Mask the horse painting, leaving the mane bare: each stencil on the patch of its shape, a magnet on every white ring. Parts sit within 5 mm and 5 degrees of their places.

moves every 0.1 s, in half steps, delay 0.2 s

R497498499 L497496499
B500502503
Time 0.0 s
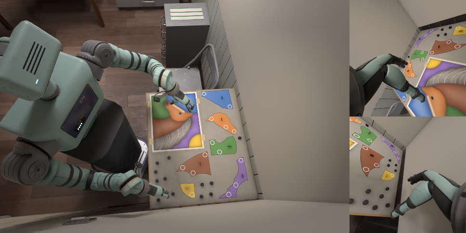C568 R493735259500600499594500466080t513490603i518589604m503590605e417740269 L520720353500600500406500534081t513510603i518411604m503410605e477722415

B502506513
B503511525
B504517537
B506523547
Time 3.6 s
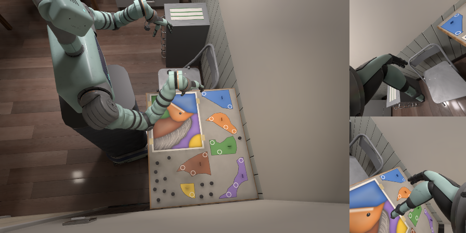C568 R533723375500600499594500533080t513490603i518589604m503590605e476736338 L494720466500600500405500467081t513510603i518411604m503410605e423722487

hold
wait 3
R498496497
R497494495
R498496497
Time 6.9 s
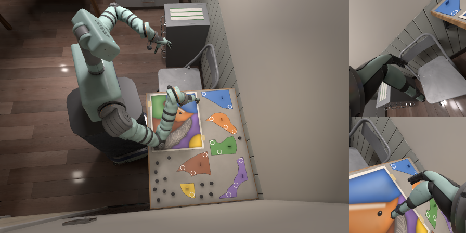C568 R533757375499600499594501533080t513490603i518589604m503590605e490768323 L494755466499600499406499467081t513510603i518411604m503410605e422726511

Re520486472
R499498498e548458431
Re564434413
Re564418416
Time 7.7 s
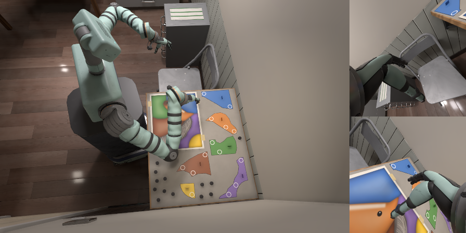C568 R533758375500600499595501533080t513490603i518589604m503590605e506750303 L495755465499600499406499467081t513510603i518411604m503410605e421726511

R497496499e533396470
Re526400482
Re517432489
hold
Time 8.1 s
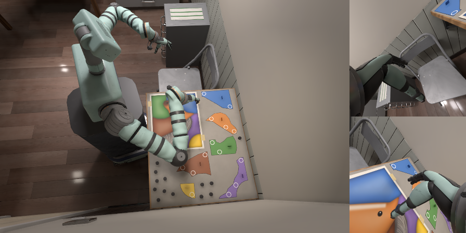C568 R533758375500600499595500532080t513490603i518589604m503590605e516727294 L495755466499600499406499467081t513510603i518411604m503410605e421726511

R499498498
hold
hold
R509500496500502500500t500503501i500497501m500497500 L496488501500510500500
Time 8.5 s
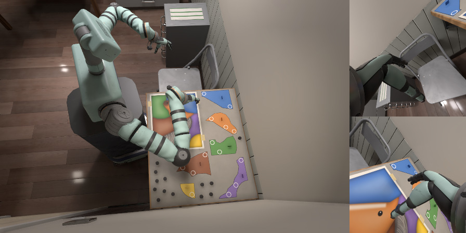C568 R533758375499600499595501532080t513490603i518589604m503590605e518719293 L495755466499600499406499467081t513510603i518411604m503410605e421726511

R524504493500504500500t500509501i500491501m500491500 L495478503500522500500
R541506489500506500500t500512501i500489501m500488500 L495466506500534500500
R556510483500508500500t500512500i500488500m500488500 L494454509500546500500
R573514479502510499500t500511500i500490500m500488500 L493440512500556500500e468472510
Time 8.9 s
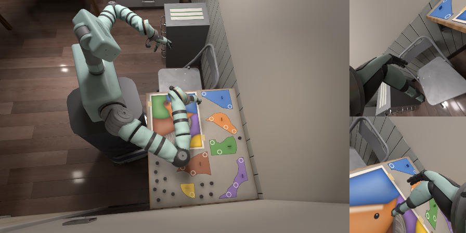C568 R537759374499600499595501531075t513495605i518582606m503584605e517719292 L494752466499600499402499479081t513510603i518411604m503410605e419724511

R588516477501512497500t500511500i500489500m500488500 L493428514501564497500e473474506
R597518475501512497500t500513500i500489500m500488500 L491422516501566497500e488476503
R600520473501512497500t500512500i500489500m500488500 L491420516500566500500e501478504
R602522472501514497500t500510500i500488500m500488500 L490420517500568500500e518478502
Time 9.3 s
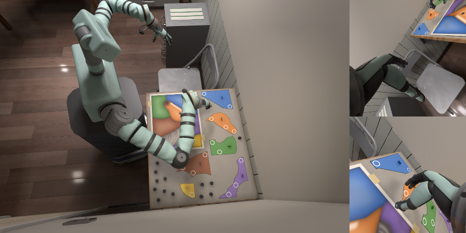C568 R555762370499600499597501523046t513509605i518569606m503569605e516720291 L493738469500600500403500523081t513510603i518411604m503410605e412717513

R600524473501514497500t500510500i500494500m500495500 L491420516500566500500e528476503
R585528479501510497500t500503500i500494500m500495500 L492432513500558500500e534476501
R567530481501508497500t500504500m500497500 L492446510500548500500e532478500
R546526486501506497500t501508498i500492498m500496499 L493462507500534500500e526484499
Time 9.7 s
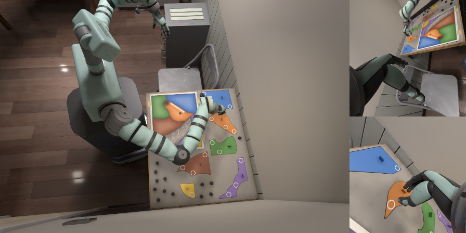C568 R578768364499600500599501513022t513522605i518557606m504557605e517723295 L491721473500600500425500567081t513510603i518411604m503410605e415712514

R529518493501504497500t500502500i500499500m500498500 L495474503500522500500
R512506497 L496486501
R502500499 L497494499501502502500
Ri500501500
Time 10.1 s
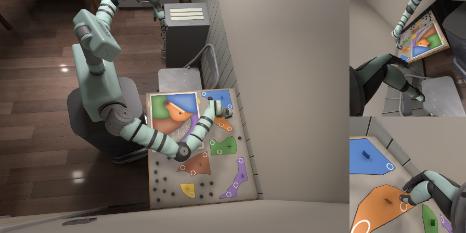C568 R587773362500600500600500509014t513526604i518552605m504553605e519725299 L491714474500600499443501582081t513510603i518411604m503410605e420708514

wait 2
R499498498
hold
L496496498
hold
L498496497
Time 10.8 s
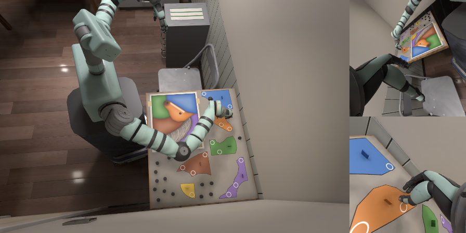C568 R587774362501600500600499509016t513525605i518554605m504553605e519726300 L490714475500600500443500582081t513510603i518411604m503410605e420707514

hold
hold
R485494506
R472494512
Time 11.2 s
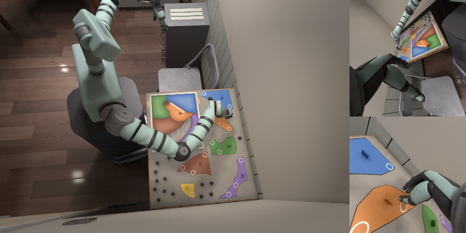C568 R587774362501600500600499509016t513525605i518554605m504553605e519726300 L490713474500600500443500582081t513510603i518411604m503410605e420707514

R467498512
R469500511501500502500
R480500506
hold
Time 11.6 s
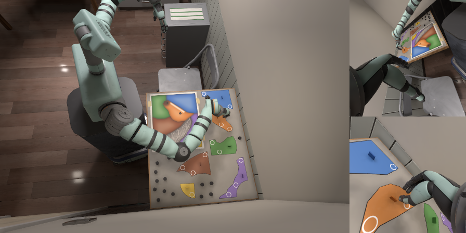C568 R583773364501600500600499509016t513525605i518554605m504553605e518726299 L490713474500600500443500582081t513510603i518411604m503410605e420707514

hold
hold
hold
R497510499
R497522499
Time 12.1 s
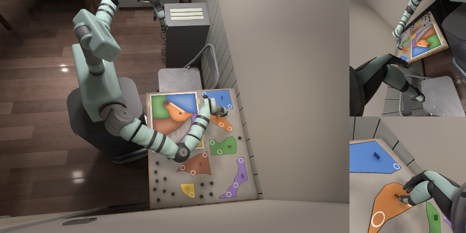C568 R581774365500600500600500509016t513525605i518554605m504553605e518726299 L490713474500600500443500582081t513510603i518411604m503410605e420707514

R497524499
R499520498t500504500i500497500m500497500
R499512498t500506500i500494500m500495500
Rt500506500m500494500
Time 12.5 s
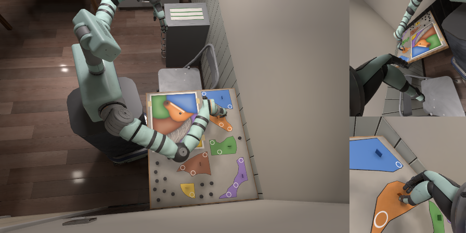C568 R580778365500600500600500509016t513525605i518554605m504553605e517729299 L490713474500600500443500582081t513510603i518411604m503410605e420707514

R497498499t500506500i500494500m500494500
Rt500506500i500494500m500494500
R499498498t500506500i500494500m500494500
Rt500504499i500497499m500498499
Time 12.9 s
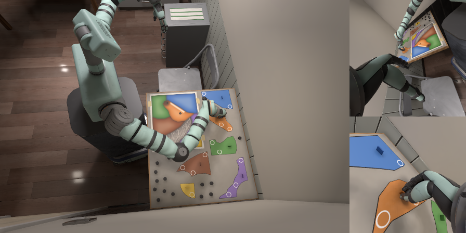C568 R580780365500600500600500509004t513531605i518548606m504547606e517730300 L490713474500600500443500582081t513510603i518411604m503410605e420707514

Rt501508497i499496498m500498498
hold
R498496497t501510497i500494498m500495498
R496492498i500493498
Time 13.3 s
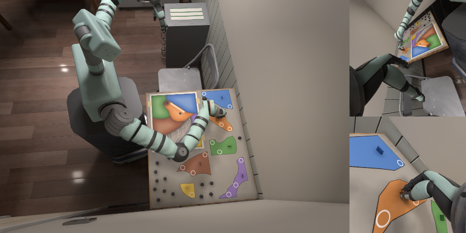C568 R581780365500600500600500509000t513533605i518545606m503545606e517730300 L490713474500600500443500582081t513510603i518411604m503410605e420707514

R497482499
R500472500
R499464498
R498460497
